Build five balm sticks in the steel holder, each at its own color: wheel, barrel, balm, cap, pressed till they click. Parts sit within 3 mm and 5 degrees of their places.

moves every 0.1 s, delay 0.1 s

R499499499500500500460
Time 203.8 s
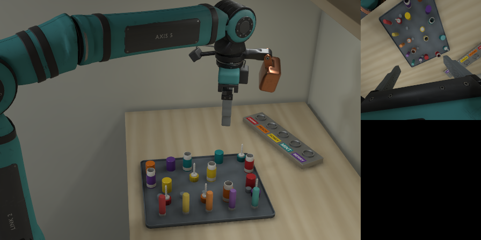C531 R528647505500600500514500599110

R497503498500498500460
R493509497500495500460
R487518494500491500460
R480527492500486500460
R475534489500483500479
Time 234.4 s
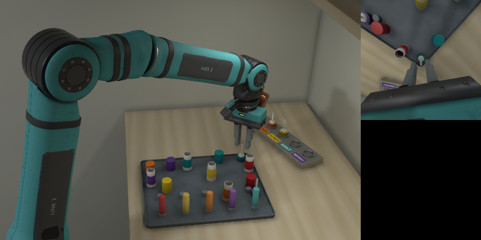C531 R545694538500600500416500554022

R499508499
hold
hold
hold
hold
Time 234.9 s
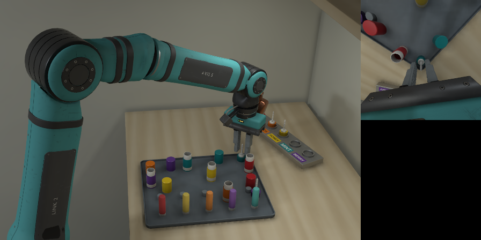C531 R545699538500600500416500554022

R499499500500500500478
hold
hold
R499498499
R499494499
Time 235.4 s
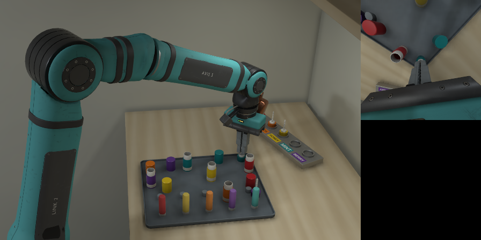C531 R545700538500600500416500554003

R499486499
R505480501500499500500
R515476505
R529479510500498500500
R542485516500498500500
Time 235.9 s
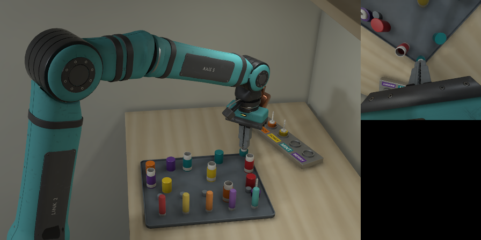C531 R548694539500600500416500554003

R552490519500497500500
R557493521500497500500
R559493521500496500500
R559494521
R557495520501497499500
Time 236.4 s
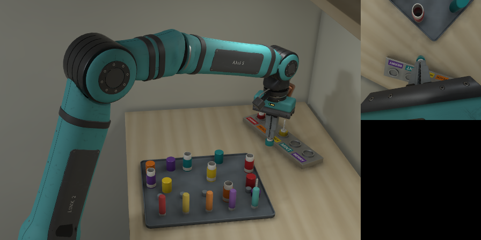C531 R567691546499600500414500551003

R552496519501497499500
R542500515
R529504510500498499500
R516507505
hold
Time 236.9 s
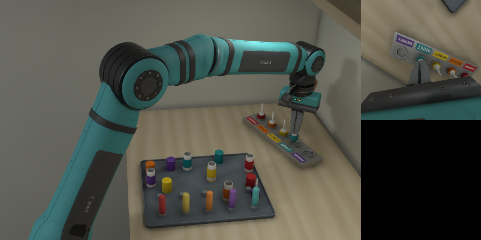C531 R588691553500600500412500547003

hold
R500499500
hold
hold
hold
R499503499
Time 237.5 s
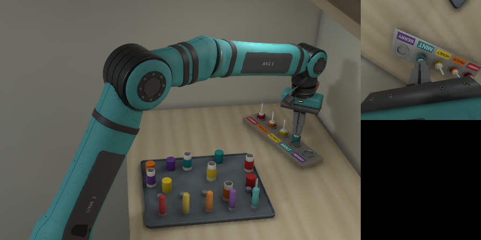C531 R589692553500600500412500547003

R499507499
R499510499
R499510500
R499507500
hold
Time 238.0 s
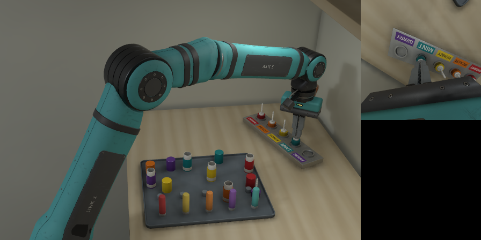C531 R589695553500600500412500547003

hold
hold
R499499499500500500519
hold
hold
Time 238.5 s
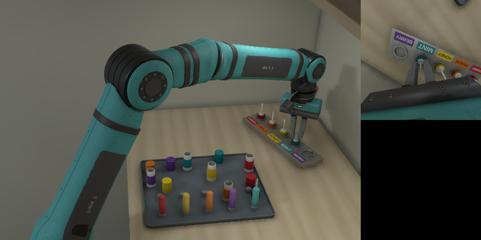C531 R589696553500600500412500547016

hold
R499493499
R499485499
R498475499
R497467497
R494465492
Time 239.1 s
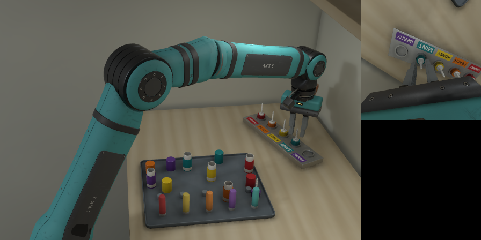C531 R589693553500600500412500547022

R488468482
R482475473
R476485464
R472492459
R469499454
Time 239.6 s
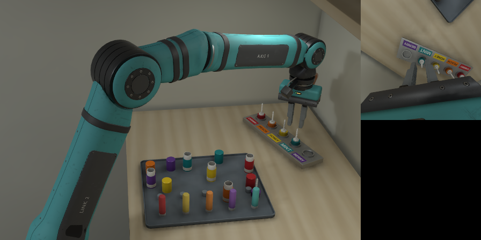C531 R585683548500600500412500547022

R467503450
R464505447
R463506445
R462507443
R462507443
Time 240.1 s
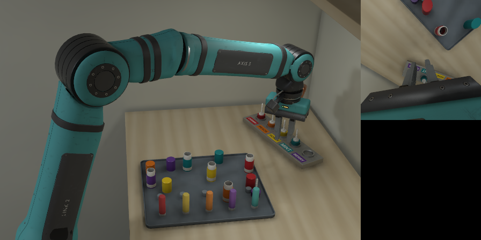C531 R571684527500600500412500547022

R462508443
R463507445
R466507449
R471505457
R478504468
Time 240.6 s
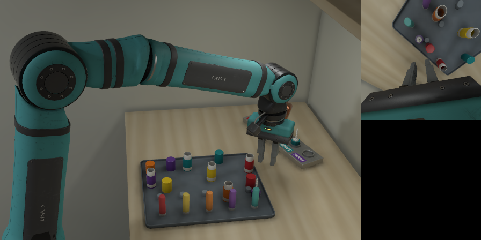C531 R556687505500600500412500547022

R485502479
hold
R496499495
hold
hold
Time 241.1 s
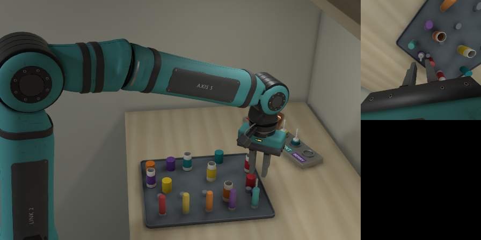C531 R550688497500600500412500547022

hold
R499508499
R499517499
R499524499
R499526499
R499522499
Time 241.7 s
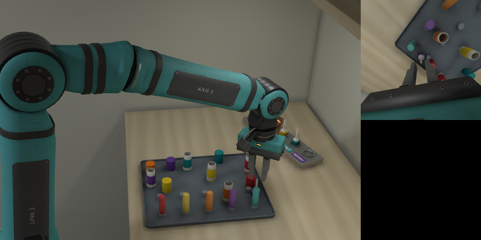C531 R550693497500600500412500547022

R499516499
R499509499
hold
hold
hold
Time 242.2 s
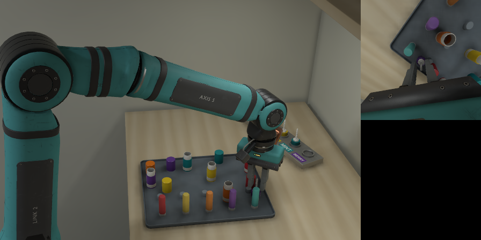C531 R550699497500600500412500547022

R499499500500500500478
hold
hold
hold
R499497499
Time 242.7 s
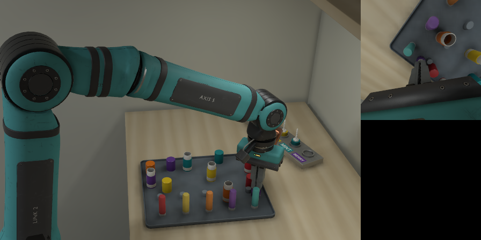C531 R550700497500600500412500547003

R499490499
R500481500
R501471501500499500500
R504465504500498500500
R509464509500497500500
